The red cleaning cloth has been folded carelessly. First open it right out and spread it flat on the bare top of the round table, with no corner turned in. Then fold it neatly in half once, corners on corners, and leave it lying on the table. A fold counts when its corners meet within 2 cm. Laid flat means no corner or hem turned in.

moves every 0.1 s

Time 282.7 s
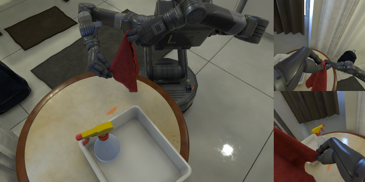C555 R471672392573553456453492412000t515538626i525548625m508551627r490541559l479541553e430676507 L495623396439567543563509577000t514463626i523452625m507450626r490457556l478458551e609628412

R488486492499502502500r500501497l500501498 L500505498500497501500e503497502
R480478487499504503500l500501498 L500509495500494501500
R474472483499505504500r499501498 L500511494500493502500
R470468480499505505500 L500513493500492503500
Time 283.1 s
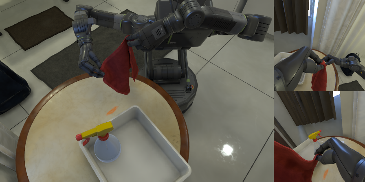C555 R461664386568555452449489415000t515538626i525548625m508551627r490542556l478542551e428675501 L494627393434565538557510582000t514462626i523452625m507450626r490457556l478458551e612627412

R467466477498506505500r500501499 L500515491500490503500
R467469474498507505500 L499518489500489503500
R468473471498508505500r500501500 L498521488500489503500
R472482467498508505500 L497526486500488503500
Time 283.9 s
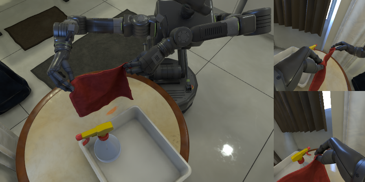C555 R440653358549561438437477426000t515538626i525548625m508551627r490543556l478542551e423671474 L491649379420559514527514595000t514462626i523452625m507450626r490457556l478458551e613623415

R493507473499505504500 L497524486500492503500e493517488
R496502484499503503500 L499513492500494502500e495514490
Le497507495
R501499501499501500500 L501499502
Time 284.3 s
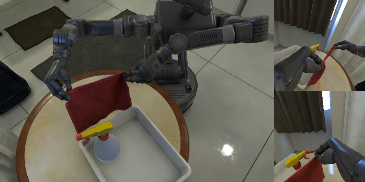C555 R438655351545562436435474429000t515538626i525548625m508551627r490543556l478542551e424672468 L490655376418557509520514597000t514462626i523452625m507450626r490457556l478458551e612628412

hold
hold
hold
hold
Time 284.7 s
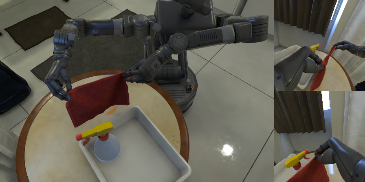C555 R438655352545562436434474429000t515538626i525548625m508550627r490543556l478542551e424671468 L490655376418557509520514597000t514462626i523452625m507450626r490457556l478458551e612628412

L502499500
L502500500
hold
hold
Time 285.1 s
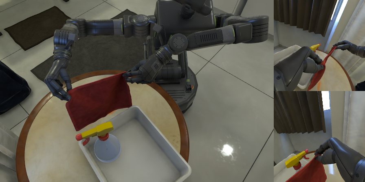C555 R438655352545562436434474429000t515538626i525548625m508550627r490543556l478542551e424671468 L490655375418557509520514597000t514462626i523452625m507450626r490457556l478458551e612628411

hold
hold
hold
hold
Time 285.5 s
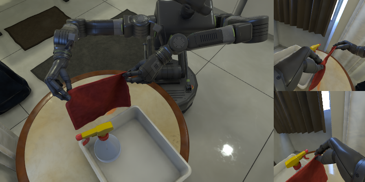C555 R438655352545562436434474429000t515538626i525548625m508550627r490543556l478542551e424671468 L490655375418557509520514597000t514462626i523452625m507450626r490457556l478458551e612628411

hold
hold
hold
hold
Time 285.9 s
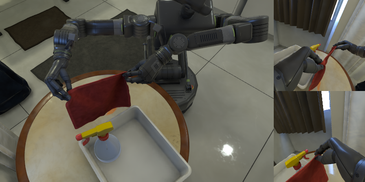C555 R438655352545562436434474429000t515538626i525548625m508550627r490543556l478542551e424671468 L490655375418557509520514597000t514462626i523452625m507450626r490457556l478458551e612628411

hold
hold
hold
hold
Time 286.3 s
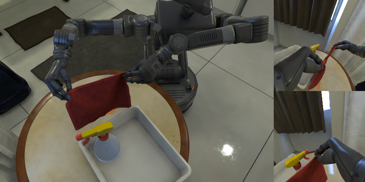C555 R438655352545562436434474429000t515538626i525548625m508551627r490543556l478542551e424671468 L490655375418557509520514597000t514462626i523452625m507450626r490457556l478458551e612628411

hold
hold
hold
hold
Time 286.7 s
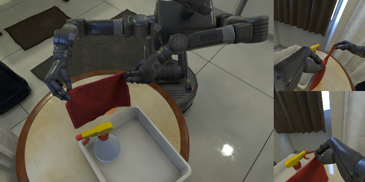C555 R438655352545562436434474429000t515538626i525548625m508550627r490543556l478542551e424671468 L490655375418557509520514597000t514462626i523452625m507450626r490457556l478458551e612628411

hold
hold
hold
hold
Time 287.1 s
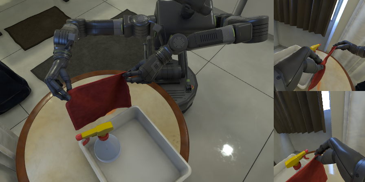C555 R438655352545562436434474429000t515538626i525548625m508550627r490543556l478542551e424671468 L490655375418557509520514597000t514462626i523452625m507450626r490457556l478458551e612628411

hold
hold
hold
hold
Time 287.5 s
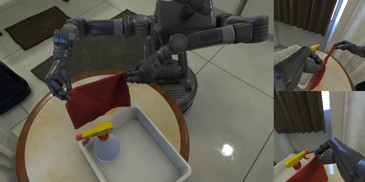C555 R438655352545562436434474429000t515538626i525548625m508550627r490543556l478542551e424671468 L490655375418557509520514597000t514462626i523452625m507450626r490457556l478458551e612628411

hold
hold
hold
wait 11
Re500497500
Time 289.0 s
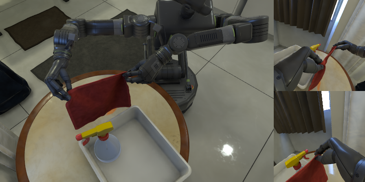C555 R438655352545562436434474429000t515538626i525548625m508551627r490543556l478542551e424671468 L490655375418557509520514597000t514462626i523452625m507450626r490457556l478458551e612628411

hold
R500498502e500501498
Re500503497
Re500502498
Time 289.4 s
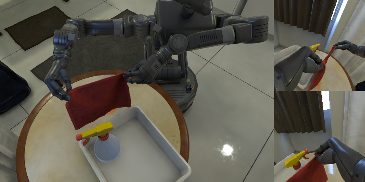C555 R438655352545562436434474429000t515538626i525548625m508550627r490543556l478542551e424672468 L490655375418557509520514597000t514462626i523452625m507450626r490457556l478458551e612628411

Re500499499
Re500499499
Re500500499
Re500500498
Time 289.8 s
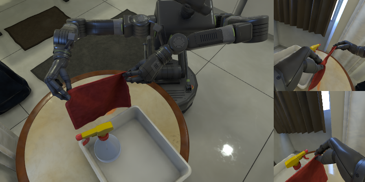C555 R438655352545562436434474429000t515538626i525548625m508550627r490543556l478542551e424671469 L490655375418557509520514597000t514462626i523452625m507450626r490457556l478458551e612628412

Re500500498
Re500500498
R502498501e500500498
Re500500498
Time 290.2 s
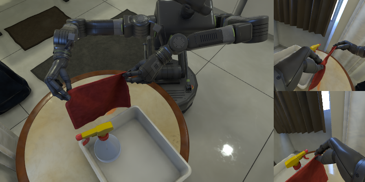C555 R438655352545562436434474429000t515538626i525548625m508550627r490543556l478542551e424671468 L490655375418557509520514597000t514462626i523452625m507450626r490457556l478458551e612628411

Re500500499
Re500500499
Re500500499
Re500500499
Re500500499
Re501500499 L501499502
R499507505500500501500e500497509 L499508505500501500500e498513493
R497518510500501502500e501486526 L497519510500502500500e499528484
R495528516499502503500e511431549 L495528515499504501500e499539479
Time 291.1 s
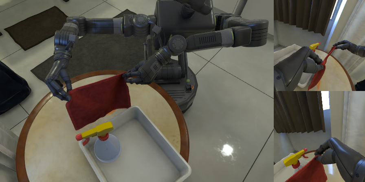C555 R437658353544562435434474429000t515538626i525548625m508550627r490543556l478542551e424670473 L490659377419557510521514597000t514462626i523452625m507450626r490457556l478458551e612633408

R495533521499502504500e526398551 L493531519499506502500e497536482
R495538529498503508500e535390545 L490534525499508502500
R499540535498503510500e527428538 L489534530498510502500
R501543539499501510500e512484533 L488535533498511501500e491543487
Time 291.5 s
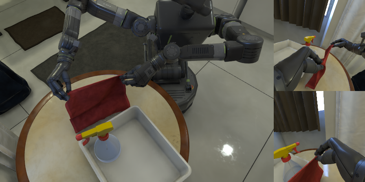C555 R432671363535564431432466435000t515538626i525548625m508550627r490543556l478542551e431643490 L485673387419555518531516594000t514462626i523452625m507450626r490457556l478458551e611646402

R493541536498503508500t501519493e498529532 L487537532498512501500e490548488
R487538532497505508500e498535530 L485537532498512502500
R488536534498506508500e502529529 L487536532498512502500e488545495
R489534535498505508500e504539532 L488534533498511502500e487546497
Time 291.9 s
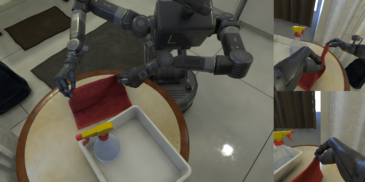C555 R427688377524564427433457440000t515538625i525548625m508550627r490543556l478542551e431655504 L479688400422555529546519587000t514462626i523452625m507450626r490457556l478458551e607665398

R488533534498505508500e507555534 L488533534498511502500e485549501
R488531531498504507500e510559531 L488530531498509501500e485545503
R490527529499503506500e515551528 L488526528499508501500e485542506
R491524527499503505500e517542524 L489523525499506501500e486537508
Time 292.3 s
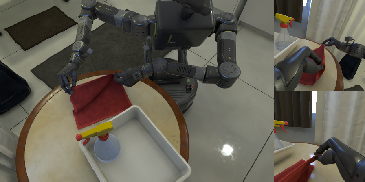C555 R422701390513564424434448445000t515538625i525548625m508550627r490543556l478542551e436677518 L474701413425554538557522579000t514462626i523452625m507450626r490457556l478458551e602684399

R491523527499503505500e519537522 L490523526499506501500e486537510
R490523527499503504500e521533521 L490523526499506501500e486534512
R490522527499502504500e522528520 L489522526499506501500e486535514
R489521527499502504500e523524518 L489522526499505501500e485536517
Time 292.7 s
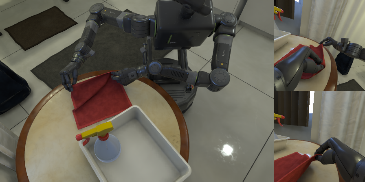C555 R417711400506563423435444449000t515538625i525548625m508550627r490543556l478542551e445692527 L469711424428554544563524574000t514462626i523452625m507450626r490457556l478458551e596699404

R490521527499502504500e523522516 L489522527499505501500e486533517
R490521527499502504500e523519515 L490521526499505500500e486530518
R491519525499502504500e521516512 L490519524499505500500e487528519
R494512516e513510507 L494512516e492520514
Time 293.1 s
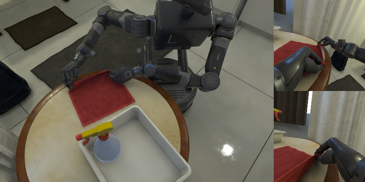C555 R413720411500562422437439452000t515538625i525548625m508550627r490543556l478542551e454700534 L465720434431554548568525569000t514462626i523452625m507450626r490457556l478458551e591712411

R498505507500501501500e505506502 Le496508507
Re501502500 L501499501500501501500
Re499500499
Re499500500 L501499501500500500500
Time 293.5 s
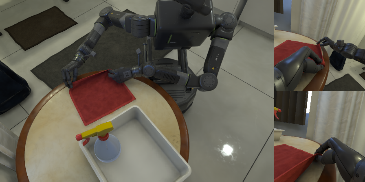C555 R412722412499562422437439452000t516538625i525548625m508550627r490543556l478542551e456702534 L464721436432554549569526567000t514462626i523452625m507450626r490457556l478458551e591714413

Re498499499 L501499501
Re498499498
Re499499500
Re499499500
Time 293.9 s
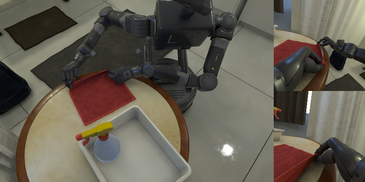C555 R412722412499562422437439452000t516538625i525548625m508550627r490543556l478542551e456701534 L464721436432554549569526568000t514462626i523452625m507450626r490457556l478458551e590714413

Re499500499
Re499500499
Re498500499
Re498500500
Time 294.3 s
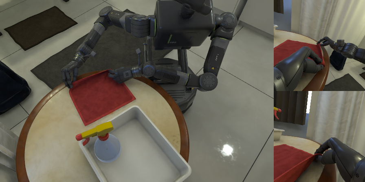C555 R412722412499562422437439452000t516538625i525548625m508550627r490543556l478542551e456701534 L464722436432554549569526568000t514462626i523452625m507450626r490457556l478458551e590714413

hold
hold
R504489493500499499500 L505490493500498500500
R508480484501498497500 L509481484500496500500
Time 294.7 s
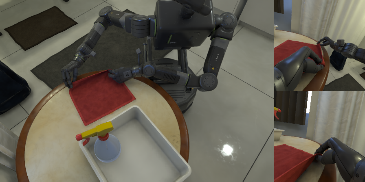C555 R412721412499562422437439452000t515538625i525548625m508550627r490543556l478542551e455700534 L464721436432554549569526568000t514462626i523452625m507450626r490457556l478458551e591714412

R513470474501498496500e478491485 L514471475501494499500
R515466469502498495500e477495479 L517466470501493499500e507485493
R518460465502496495500e472490474 L519461467501493499500e516462477
R518460464502496495500 L519462465501492499500e518445470
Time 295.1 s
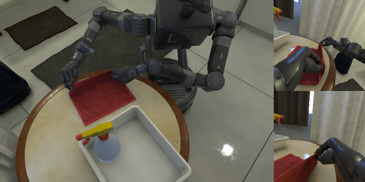C555 R418707399507564424435445448000t515538625i525548625m508550627r490543556l478542551e445696526 L471708423428554543562524575000t514462626i523452625m507450626r490457556l478458551e597706407

R518458463502496495500 L519458464501492499500e519434474
R518456464501496494500 L519457466501492499500e519437483
R517457465501497494500e473472462 L519457466501492499500e519440489
R516457466502497494500e476474460 L518458467501492499500e518440494
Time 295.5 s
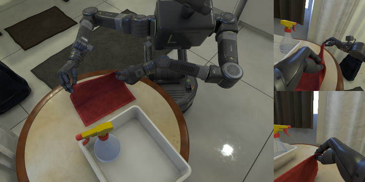C555 R426691384517565426434452443000t515538625i525548625m508550627r490543556l478542551e433686511 L478691407424555535553522582000t514462626i523452625m507450626r490457556l478458551e606680398

R517457465502497495500 L518456467501492499500e517445499
R517456466501497495500 L518457467501492499500e516453502
R516457467501497495500 L518457467501492499500e515454506
R516459468501496495500 L517460469501493499500
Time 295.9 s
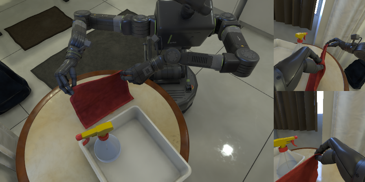C555 R433674369525566429433459438000t515538625i525548625m508550627r490543556l478542551e426679493 L485674393421555527543519588000t514462626i523452625m507450626r490457556l478458551e613658399

R515465472501497496500 L515465473500494499500
R513474475501498497500 L514475476500494499500
R511483477501499497500 L513483478500495499500
R511488478500499497500 L512489479500496500500
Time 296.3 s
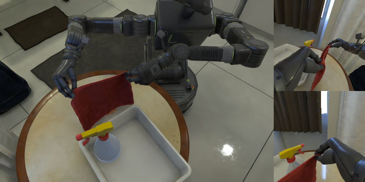C555 R439663358532566432434464435000t515538625i525548625m508550627r490543556l478542551e423674477 L491663382420556521536518591000t514462626i523452625m507450626r490457556l478458551e617649401

R511492480500499498500 L511493480500497500500
R510494482500499499500 L510495482501498500500
R507497489500499499500 L507497488
R503498496 L504498496500499500500
